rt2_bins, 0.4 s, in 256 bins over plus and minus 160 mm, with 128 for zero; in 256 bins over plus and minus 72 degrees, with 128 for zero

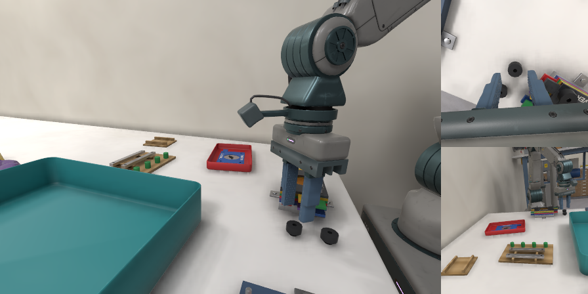R 383 204 54, -1 0 -100, 55 -84 0, 37. Base. Camera 416 521 231, 28 -92 -28, -96 -29 2

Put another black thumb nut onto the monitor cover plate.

0 128 128 125 128 128 135 167 128 128 128
